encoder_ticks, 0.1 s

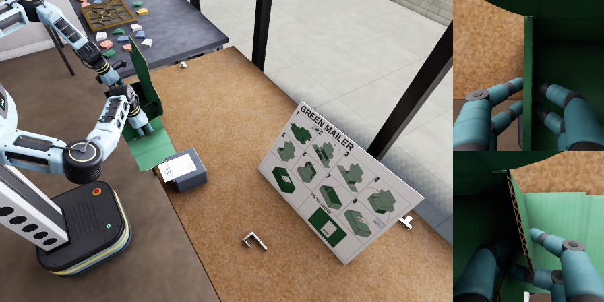R joints 64 39 -81 100 61 -81 153, 490 -131 801, 17 1 -99, -2 -100 -2, 0, tips 18 -5 130, 19 7 129, -19 -16 106, -19 -32 132. L joints 95 38 -113 110 -109 66 -13, 479 121 840, 27 0 -96, -2 -100 0, 4, tips 19 9 129, 19 -11 128, -19 -11 128, -19 9 128. Torso joints 657. Base. Camera 398 -934 1629, 31 53 -79, 86 -51 -1
2781,2486,1126,3181,2746,1130,3784,0,18,-5,130,19,7,129,-19,-16,106,-19,-32,132,3131,2478,767,3298,806,2800,1895,4,19,9,129,19,-11,128,-19,-11,128,-19,9,128,657,0,0,2048

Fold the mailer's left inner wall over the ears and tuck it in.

2777,2471,1115,3156,2740,1129,3783,0,18,13,120,19,-29,102,-19,-21,101,-19,-26,133,3125,2473,767,3289,804,2796,1896,0,19,4,127,19,-3,125,-19,-2,124,-19,11,129,656,0,0,2048
